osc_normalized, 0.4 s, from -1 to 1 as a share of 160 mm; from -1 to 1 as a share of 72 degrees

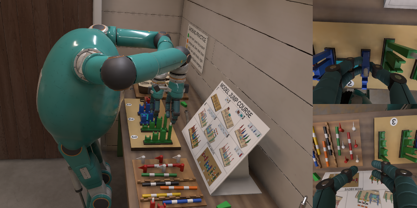R 314 -337 185, 0 0 -100, 0 100 0, 28, tips 0 -23 146, 12 22 146, -12 22 147. L 293 -101 77, -2 1 -100, -1 -100 -1, 5, tips 0 11 145, 12 -10 146, -12 -10 146. Base. Camera 59 -1272 685, 18 89 -42, 98 -16 9

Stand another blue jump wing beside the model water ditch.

[-0.071, -0.235, 0.030, 0.000, 0.000, -0.206, 0.55, 0.000, 0.000, 0.000, 0.000, 0.000, 0.000, 0.000, 0.000, 0.000, 0.000, -0.001, -0.008, 0.000, 0.000, 0.000, 0.95, 0.000, 0.090, 0.039, 0.000, -0.071, 0.028, 0.000, -0.075, 0.029, 0.000, 0.000, 0.000]
